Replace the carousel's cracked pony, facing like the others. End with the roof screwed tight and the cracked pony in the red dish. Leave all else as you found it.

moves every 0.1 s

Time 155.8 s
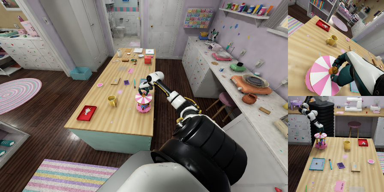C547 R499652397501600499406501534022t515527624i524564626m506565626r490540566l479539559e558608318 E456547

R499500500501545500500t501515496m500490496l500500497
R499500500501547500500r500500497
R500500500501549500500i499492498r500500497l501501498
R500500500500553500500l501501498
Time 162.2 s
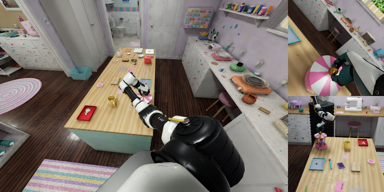C547 R499652396500600500599500514019t513527624i524562625m506562625r490542556l478542551e507613317 E456547

R500500499499529500500
R501499499500511500500
hold
hold
R500500499t503516496i499493498m500492497r500501500
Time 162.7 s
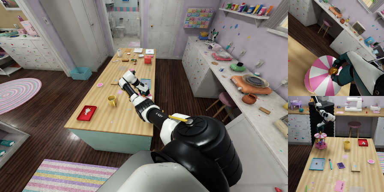C547 R499652396500600500600500497019t513527624i524562625m506562625r490542556l478542551e502606322 E456547

R500500499500498500500t501508498i499497499m500496498
R500500499500497500500t500499500i500501500m500501500r500499500
R500500499500494500500t500498500i500502500m500502500r500499500
R500500499500489500500t500496500i500504500m500504500
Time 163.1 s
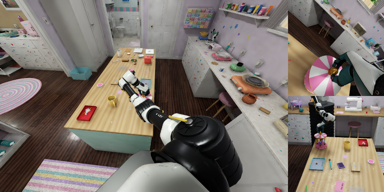C547 R499652396500600499600500501023t513525624i524563625m506563625r490542556l478542551e502607321 E456547

R500501499500473500500t500496500i500506500m500508500r500499502l500499502
R500501499500457500500t501497500r500499503l500499503
R500501499500446500500t501500500i500504500m500504500r500499507l501497504
R500500499501443501500t501501500l501499505
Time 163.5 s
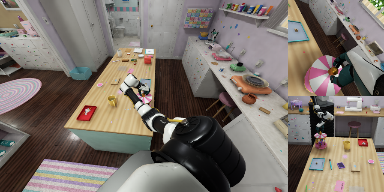C547 R499652397500600499586500552033t514522624i524569625m506571625r490541560l478540554e513619313 E456547

R500500499501442501500t501501500
R500500499500442500500r500500502l500500503
R499500499500443500500r500500502
R498501499500442501500r500500502l500500502
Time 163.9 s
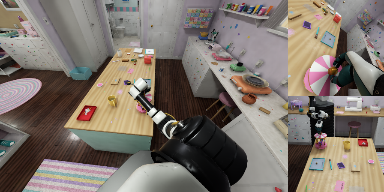C547 R499652397501600499520500598033t515523624i524570625m506571625r490540564l478539558e535625306 E456547

R499501499500443501500
R499500499500444501500r500500501
R499500499500449501500
R499500500499453502500
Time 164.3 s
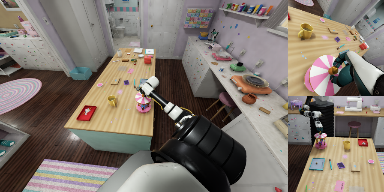C547 R499652396502600500452500588033t515523624i524570625m506571625r490540566l478539560e556616311 E456547

R499501500499455501500
R500500500499456501500
R500500500499456501500t500501500m500499500
R500499500499456501500t500505500i500496500m500495500
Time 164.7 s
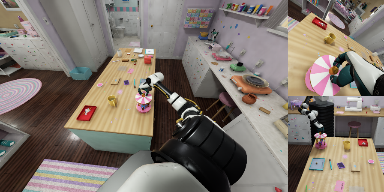C547 R499652396501600501409501541033t515523624i524570625m506571625r490540566l478539560e557608319 E456547

R499500500499455501500m500495500
R498499499500459501500t500504500m500495500
R498499498500475501500t500504500i500496500m500495500
R499500498500492500500t500499500m500495500
